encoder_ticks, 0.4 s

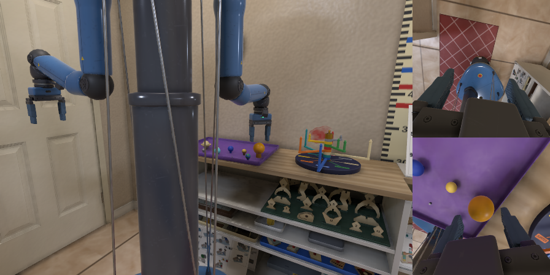R joints 43 -6 99 0 -92 -44, 323 -448 98, 0 0 -100, 3 -100 0, 68. L joints 53 -5 119 1 -112 -3, 279 450 225, 2 3 -100, 76 -65 0, 94. Torso joints 808. Base. Camera -702 -29 339, 97 -15 -21, -15 -99 -1
2534,1981,3174,2044,998,1543,68,2656,1986,3402,2061,773,2011,94,808,0,0,2048

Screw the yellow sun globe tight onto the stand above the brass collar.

2536,1982,3156,2047,1016,1541,68,2656,1986,3402,2061,773,2011,94,808,0,0,2048
